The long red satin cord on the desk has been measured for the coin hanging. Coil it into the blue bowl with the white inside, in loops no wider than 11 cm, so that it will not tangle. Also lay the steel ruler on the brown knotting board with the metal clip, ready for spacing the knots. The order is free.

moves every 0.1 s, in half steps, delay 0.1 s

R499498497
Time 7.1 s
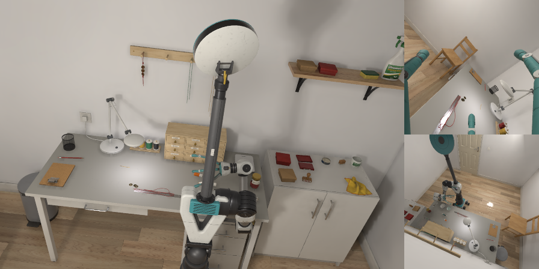C534 R517795595401512490486470595175t500404700i583548700m417548700e597868568

hold
hold
hold
R496498499
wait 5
B496502500
B484508500
B470516500
B460523499
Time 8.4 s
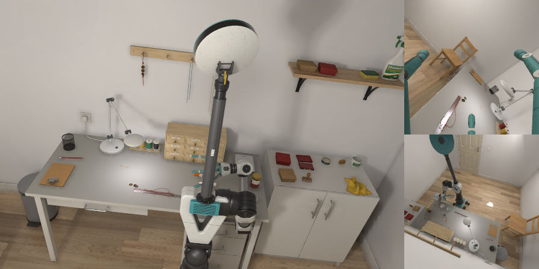C534 R517795593401512489486471595175t500404700i583548700m417548700e596868565

B455526499
B455524500
B462519500
B475512500
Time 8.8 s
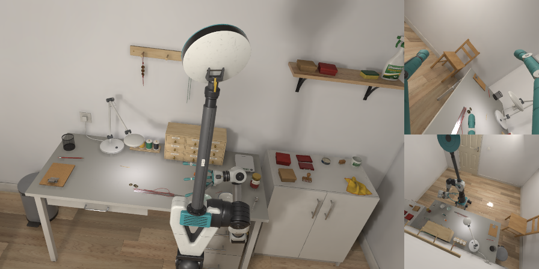C534 R504795573401512490486470595175t500404700i583548700m417548700e585868547

B490504500
hold
hold
hold
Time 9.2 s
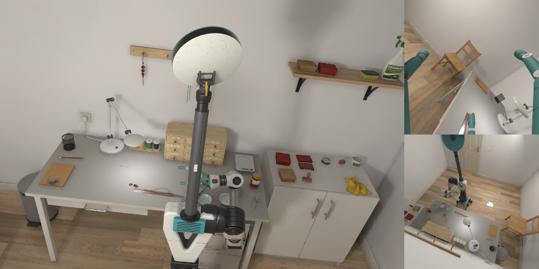C534 R501795567401512490487471595175t500404700i583548700m417548700e582868540

hold
hold
hold
hold
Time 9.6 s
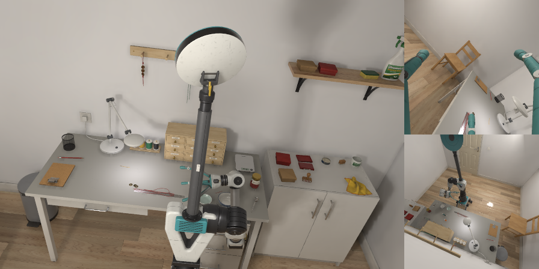C534 R502795567401512490487470595175t500404700i583548700m417548700e582868540

hold
hold
R491510514502504488500t500503500i498499500m502499500
R481520529505508476500t500508500i493496500m507496500
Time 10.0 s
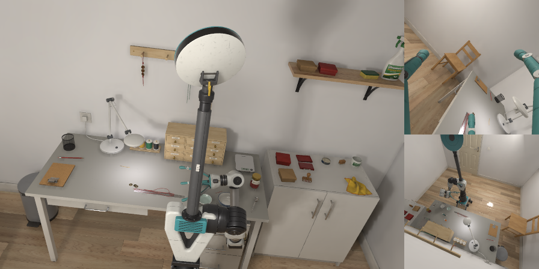C534 R502795567401512490487470595175t500404700i583548700m417548700e582868540

R470532544508510467500t500512500i490494500m510494500
R466538551510512461500t500511500i490494500m510494500
R464542557510514457500t500511500i491495500m509495500
R464542557511514455500t500511500i490495500m510495500
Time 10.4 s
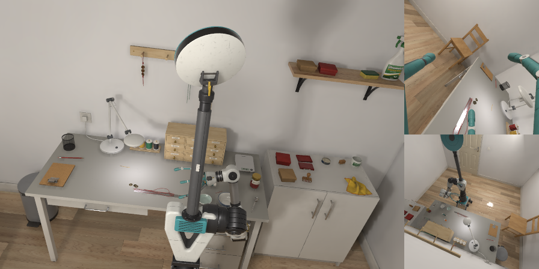C534 R497802576405532496486469594152t500418700i571541700m429541700e586862549

R463542559510514457500t500511500i491495500m509495500
R464542557510514457500t500511500i491495500m509495500e528426573
R462542556510514457500t500511500i491494500m509494500e524422573
R462542556511514455500t500511500i491494500m509494500e521412574
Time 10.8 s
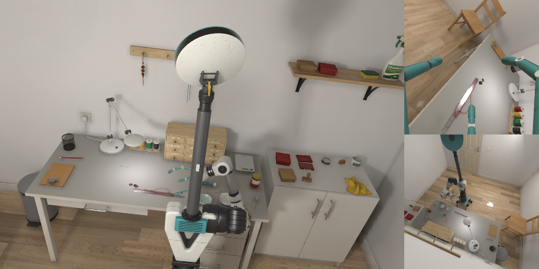C534 R492812587417555506485467593125t500432700i560535700m440535700e590851562

R459544557511514455500t500511500i490494500m510494500e512408571
R459544557512514456500t500511500i490495500m510495500e506402570
R459544557512514457500t500511500i490495500m510495500e494402566
R459546557510514457500t500512500i490494500m510494500e482402564
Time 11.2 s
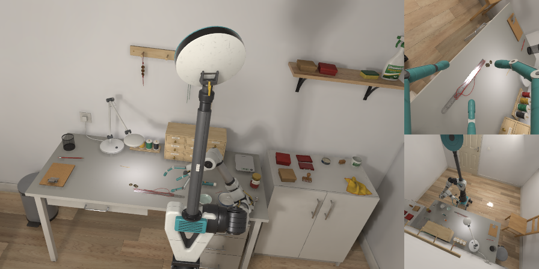C534 R486821598435575516483465592096t500447700i547528700m453528700e592835575

R459548559508514456500t500512492i490494497m510494497e467402558
R456552560508514456500t500512481i490494487m510494487e456402554
R456562567504512456500t500512470i490494477m510494477e444412547
R454570570499512457500t500511477i490494472m510494472
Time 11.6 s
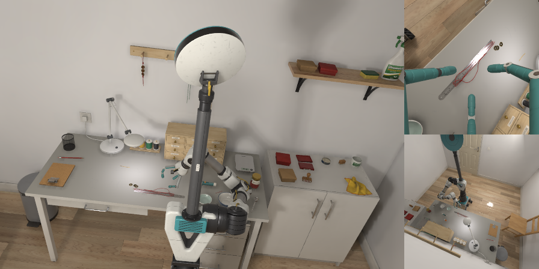C534 R481831609459588524482466592062t500464686i533519691m467519691e586817586

R455578573494510459500t500511487i491495481m509495481
R457584569488508463500t500511497i491495491m509495491
R460588566482504470500t500506499i492496498m508496498
R463590565478504474500t500505500i495497499m505497499
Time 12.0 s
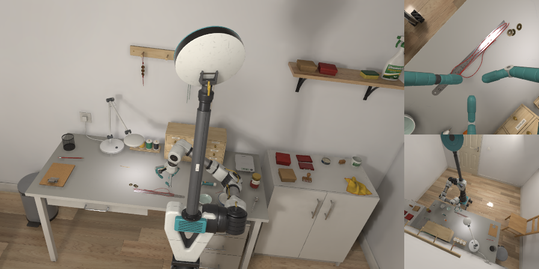C534 R475846621482596521479476595034t500478667i521512668m479512668e571808592

R465590564474502478500t500501499i499499499m501499499
R467586560475502480500t500505498i496497498m504497498
R474572548478502485500t500501500i498499500m502499500
R480552535485502490500t500503499i496498499m504498499
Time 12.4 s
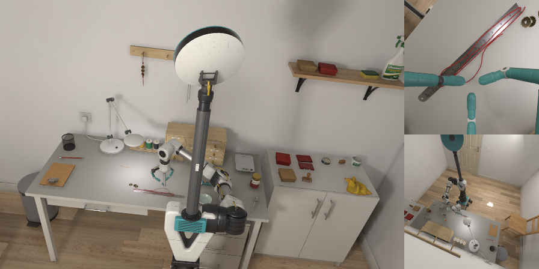C534 R470862631496600505478494597023t500483666i516509666m484509666e555806592

R490530520491502495500t500499501i501501501m499501501
Rt500499501
Ri501501501m499501501
hold
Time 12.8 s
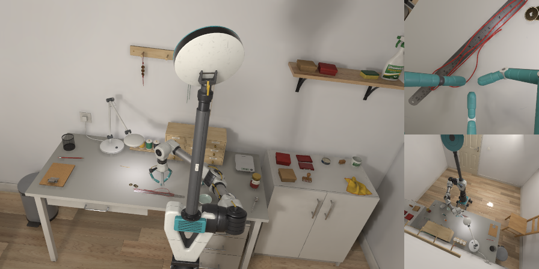C534 R468867635500600499479501598023t500483667i516509667m484509667e546805591

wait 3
R497496497
hold
hold
R498516499
R499534502e492522493
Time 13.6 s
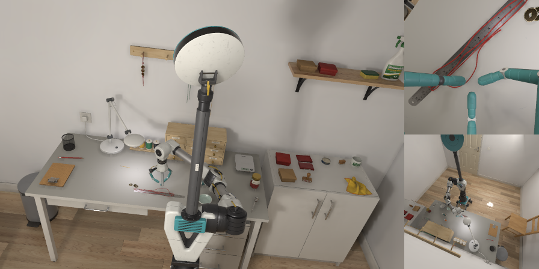C534 R468867635500600500479500598024t500482667i516509667m484509667e546805591

R500550504
R502550507
R500544504
R499534502
